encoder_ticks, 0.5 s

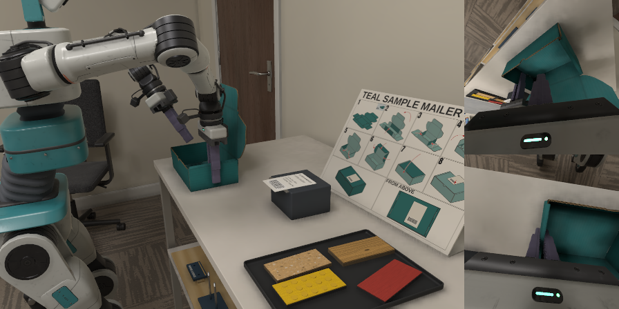R joints 102 24 -124 94 100 -61 64, 471 -128 30, 0 0 -100, 2 100 0, 9. L joints 98 35 -109 126 56 -55 74, 437 18 121, 42 -37 -83, 53 84 -10, 0. Torso joints 361. Base. Camera 146 -1130 462, 34 88 -33, 93 -37 -5
3204,2326,635,3113,3187,1359,2780,9,3159,2445,812,3485,2680,1417,2887,0,361,0,0,2048

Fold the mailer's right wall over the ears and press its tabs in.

3200,2327,634,3113,3187,1363,2779,9,3062,2451,791,3533,2355,1496,2913,0,360,0,0,2048
